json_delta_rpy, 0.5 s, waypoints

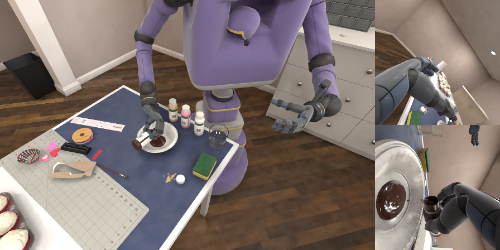R 336 -409 87, 66 -45 -61, 70 66 26, 34, tips 17 8 106, 26 57 107, 7 57 107. L 501 -23 304, -35 -94 4, -94 35 0, 83, tips 17 11 104, 26 -92 107, 7 -92 107. Camera 870 -346 689, -68 11 -72, 16 99 1

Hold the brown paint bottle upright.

{"right": {"position": {"x": 4.5, "y": -4.0, "z": 12.4}, "rotation": {"roll": 15.7, "pitch": 14.8, "yaw": 2.0}, "grip": 0.23, "thumb": {"thumb_x": 1.9, "thumb_y": 28.2, "thumb_z": -5.1}, "index": {"index_x": 0.0, "index_y": -18.4, "index_z": -7.6}, "middle": {"middle_x": 0.0, "middle_y": -11.4, "middle_z": -3.6}}, "left": {"position": {"x": -0.1, "y": 0.0, "z": 0.0}}}
